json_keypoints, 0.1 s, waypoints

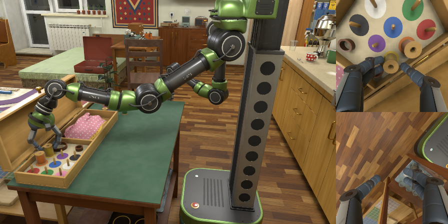R 399 -405 709, 0 0 -100, -67 74 -1, 50, tips 0 -34 146, 12 32 147, -12 33 147. L 749 489 828, 0 0 -100, 74 68 0, 36, tips 0 27 146, 12 -26 146, -12 -26 146. Base. Camera 172 1264 1371, 12 -90 -42, -99 -14 1
{"right": {"points": [398.6, -404.3, 829.4, 422.5, -430.7, 709.6, 375.9, -379.0, 709.1], "thumb": [0.0, -34.2, 145.8], "index": [11.5, 32.5, 146.7], "middle": [-11.5, 32.6, 146.6]}, "left": {"points": [749.2, 488.8, 948.0, 769.5, 508.0, 828.0, 728.7, 470.3, 827.9], "thumb": [0.0, 26.9, 145.7], "index": [11.5, -26.0, 146.5], "middle": [-11.5, -25.6, 146.5]}, "base": [0.0, 0.0, 0.000]}

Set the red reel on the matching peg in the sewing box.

{"right": {"points": [398.6, -404.8, 829.2, 422.6, -431.1, 709.4, 375.8, -379.2, 709.0], "thumb": [0.0, -34.4, 145.8], "index": [11.5, 32.7, 146.7], "middle": [-11.5, 32.9, 146.6]}, "left": {"points": [749.2, 488.8, 968.0, 769.4, 507.9, 848.0, 728.8, 470.4, 847.9], "thumb": [0.0, 26.7, 145.6], "index": [11.5, -25.4, 146.3], "middle": [-11.5, -24.9, 146.4]}, "base": [0.0, -0.1, 0.000]}
